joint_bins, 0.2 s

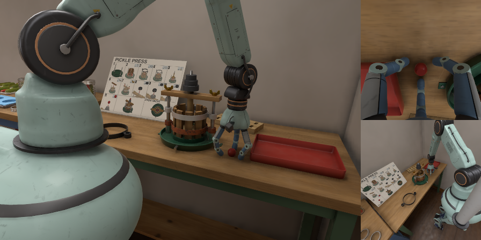R joints 31 44 108 6 24 -97, 400 -248 15, 0 0 -100, 49 87 0, 58, tips 0 -36 147, 31 18 147, -34 20 147. Torso joints 315. Base. Camera -321 -384 366, 86 39 -32, 42 -91 2

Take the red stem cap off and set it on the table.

128 123 129 127 131 129 101 128 128 128 128 128 128 129 127 128 128 128 128 128
